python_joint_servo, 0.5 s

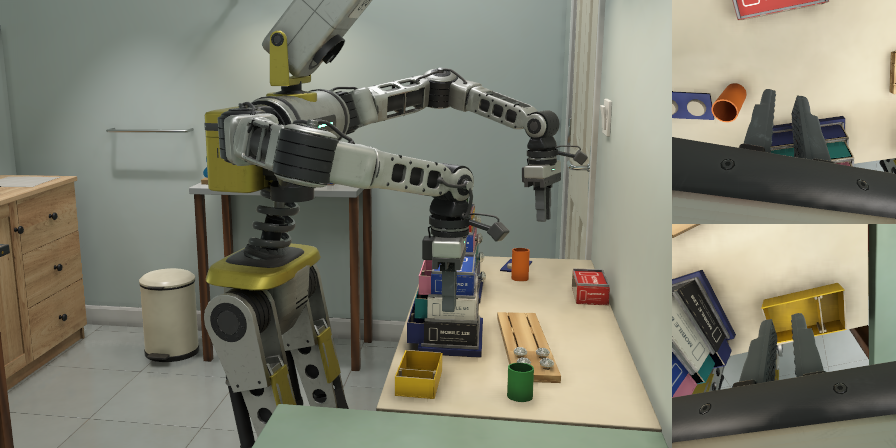R joints 91 48 -105 108 86 -76 52, 421 -200 143, 0 0 -100, 15 -99 0, 16. L joints 108 56 -123 84 102 -71 11, 502 363 186, 6 -1 -100, -22 -97 0, 17. Torso joints 468. Base. Camera 733 -1475 577, -37 90 -22, 93 37 -2
right.servo_j([1.597, 0.843, -1.839, 1.882, 1.506, -1.327, 0.899])
right.gripper.move(0.016)
left.servo_j([1.890, 0.969, -2.141, 1.459, 1.779, -1.233, 0.185])
left.gripper.move(0.017)
torso.move(0.468)
base.move(0.000, 0.000, 0.000)

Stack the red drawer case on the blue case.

right.servo_j([1.596, 0.844, -1.839, 1.885, 1.503, -1.326, 0.901])
left.servo_j([1.666, 0.839, -2.105, 1.056, 1.850, -1.118, 0.270])
